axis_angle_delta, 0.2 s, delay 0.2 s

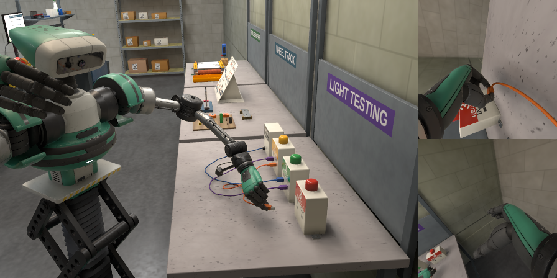R 493 -374 591, 38 72 -57, 92 -36 16, 96, tips 15 -12 123, 21 106 124, 4 106 125, -13 107 122, -28 104 102. L 590 271 57, 61 21 -76, -32 95 0, 5, tips 16 -32 124, 16 -57 126, 6 -45 62, -10 -43 56, -22 -41 51. Base. Camera 1033 -750 733, -51 78 -36, 85 53 -4

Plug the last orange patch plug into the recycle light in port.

right position: 0.0 0.0 0.0
left position: 4.7 1.7 -0.3; rotation: 0.13 -0.22 0.97 20.2; gripper: 0.0; thumb: 0.2 -1.6 -0.5; index: 0.2 1.6 -0.6; middle: 0.0 0.0 0.0; ring: 0.0 0.0 0.0; little: 0.1 0.0 0.0
base: 0.0 0.0 0.0
